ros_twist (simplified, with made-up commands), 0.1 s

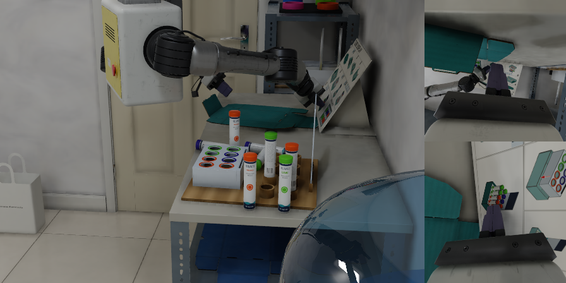R 700 150 920, 73 24 -64, 69 -22 69, 0. L 427 404 923, 58 -53 -61, 67 74 0, 0. Base. Camera -373 -1730 1528, 31 89 -34, 94 -33 0

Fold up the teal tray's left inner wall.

right_twist: {linear: {x: -0.088, y: -0.001, z: 0.022}, angular: {x: 0.00, y: 0.00, z: 0.03}}
right_gripper: {position: 0.005}
left_twist: {linear: {x: 0.178, y: -0.086, z: 0.032}, angular: {x: 0.00, y: 0.00, z: 0.00}}
left_gripper: {position: 0.000}
cmd_vel: {linear: {x: 0.001, y: 0.000}, angular: {z: -0.01}}
